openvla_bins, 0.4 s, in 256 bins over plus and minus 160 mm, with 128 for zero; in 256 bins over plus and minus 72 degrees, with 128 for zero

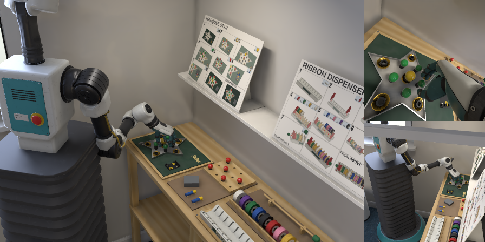R -80 111 2054, -1 87 49, 98 -10 19, 32, tips 15 23 125, 24 71 125, 6 71 126, -10 40 64, -22 39 58. Base. Camera 1160, 1 -87 -49

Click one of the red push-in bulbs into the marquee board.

130 116 120 128 128 128 86 128 128 128 128 128 128 128 128 128 128 128 129 128 128 129 128 128 128
